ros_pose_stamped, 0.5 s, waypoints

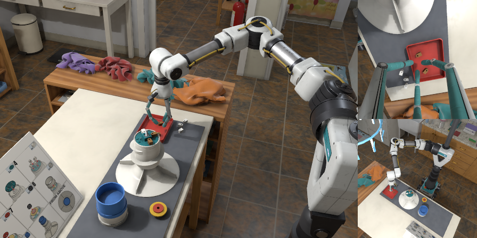R 606 -329 75, 1 0 -100, 70 -72 1, 26, tips 0 -20 199, 17 10 200, -17 10 200. Base. Camera 322 717 979, 15 -76 -63, -97 -23 4
pose: {position: {x: 0.6062, y: -0.3291, z: 0.0752}, orientation: {x: 0.926, y: 0.377, z: 0.002, w: 0.002}}
gripper: {position: 0.0259}
thumb: {thumb_x: 0.0000, thumb_y: -0.0196, thumb_z: 0.1993}
index: {index_x: 0.0166, index_y: 0.0097, index_z: 0.1996}
middle: {middle_x: -0.0167, middle_y: 0.0096, middle_z: 0.1995}
base: {forward: 0.0000, left: 0.0000, turn_left: 0.000}

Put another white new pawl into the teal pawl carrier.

pose: {position: {x: 0.5289, y: -0.4311, z: 0.0673}, orientation: {x: 0.927, y: 0.376, z: 0.000, w: 0.001}}
gripper: {position: 0.0262}
thumb: {thumb_x: 0.0000, thumb_y: -0.0190, thumb_z: 0.1994}
index: {index_x: 0.0168, index_y: 0.0100, index_z: 0.1996}
middle: {middle_x: -0.0162, middle_y: 0.0096, middle_z: 0.1989}
